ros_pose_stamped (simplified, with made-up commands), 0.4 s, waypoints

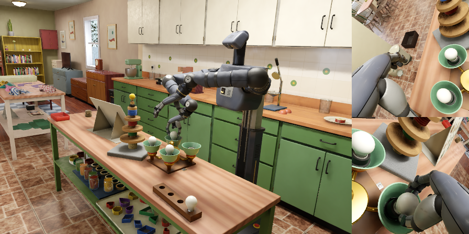R 447 -68 142, 0 0 -100, 62 -78 0, 42, tips 14 17 124, 24 74 125, 7 74 126, -10 41 57, -22 41 52. L 574 142 317, 0 0 -100, -83 56 0, 96, tips 15 22 117, 21 -116 118, 4 -117 119, -12 -117 116, -28 -112 97. Base. Camera 1110 1330 663, -42 -87 -26, -90 43 3
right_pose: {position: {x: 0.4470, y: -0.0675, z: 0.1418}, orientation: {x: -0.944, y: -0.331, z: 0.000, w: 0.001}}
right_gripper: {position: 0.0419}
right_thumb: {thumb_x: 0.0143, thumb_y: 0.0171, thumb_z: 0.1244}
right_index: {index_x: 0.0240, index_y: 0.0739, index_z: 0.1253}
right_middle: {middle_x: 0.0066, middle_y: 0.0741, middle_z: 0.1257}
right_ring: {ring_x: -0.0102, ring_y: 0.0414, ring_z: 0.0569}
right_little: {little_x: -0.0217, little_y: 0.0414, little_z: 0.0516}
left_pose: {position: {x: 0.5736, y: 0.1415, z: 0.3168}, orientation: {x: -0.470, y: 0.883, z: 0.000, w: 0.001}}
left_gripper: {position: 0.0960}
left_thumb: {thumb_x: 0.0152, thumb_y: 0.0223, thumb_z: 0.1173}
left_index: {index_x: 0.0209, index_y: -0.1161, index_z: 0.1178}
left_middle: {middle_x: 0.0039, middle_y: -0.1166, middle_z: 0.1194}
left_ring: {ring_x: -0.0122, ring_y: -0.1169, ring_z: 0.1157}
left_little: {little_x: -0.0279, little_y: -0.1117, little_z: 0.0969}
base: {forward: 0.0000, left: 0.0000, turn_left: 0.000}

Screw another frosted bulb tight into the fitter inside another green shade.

right_pose: {position: {x: 0.4470, y: -0.0675, z: 0.1418}, orientation: {x: -0.846, y: -0.533, z: 0.000, w: 0.001}}
right_gripper: {position: 0.0506}
right_thumb: {thumb_x: 0.0148, thumb_y: 0.0120, thumb_z: 0.1245}
right_index: {index_x: 0.0241, index_y: 0.0791, index_z: 0.1254}
right_middle: {middle_x: 0.0070, middle_y: 0.0782, middle_z: 0.1259}
right_ring: {ring_x: -0.0095, ring_y: 0.0408, ring_z: 0.0573}
right_little: {little_x: -0.0213, little_y: 0.0414, little_z: 0.0514}
left_pose: {position: {x: 0.5730, y: 0.1419, z: 0.3164}, orientation: {x: -0.470, y: 0.883, z: 0.000, w: 0.001}}
left_thumb: {thumb_x: 0.0159, thumb_y: 0.0223, thumb_z: 0.1169}
left_index: {index_x: 0.0208, index_y: -0.1175, index_z: 0.1174}
left_middle: {middle_x: 0.0039, middle_y: -0.1166, middle_z: 0.1193}
left_little: {little_x: -0.0284, little_y: -0.1133, little_z: 0.0952}
